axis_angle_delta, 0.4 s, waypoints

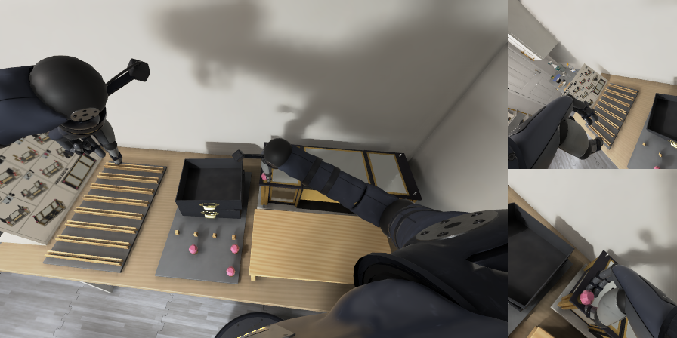R 517 -273 203, -9 4 -100, 90 -42 -10, 19, tips 10 29 123, 23 67 126, 6 61 123, -10 43 56, -22 42 51. L 529 99 475, 0 1 -100, -87 -50 0, 29, tips 15 -25 124, 24 -68 125, 7 -69 125, -10 -40 66, -21 -39 60. Base. Head -25 52. Camera 117 -34 827, 56 -26 -79, -43 -90 0

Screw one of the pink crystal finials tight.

right position: 0.1 0.5 -0.1; rotation: 0.70 0.58 0.43 0.4; gripper: 3.8; thumb: 0.4 -1.0 0.0; index: 0.0 0.8 0.0; middle: 0.0 1.2 0.1; ring: 0.0 -0.2 0.3; little: 0.0 -0.1 0.3
left position: 0.1 0.1 0.0; rotation: -0.71 0.70 0.02 0.1; gripper: 2.9; thumb: 0.0 0.0 0.0; index: 0.0 0.0 0.0; middle: 0.0 0.0 0.0; ring: 0.0 0.0 0.0; little: 0.0 0.0 0.0
base: 0.0 0.0 0.0
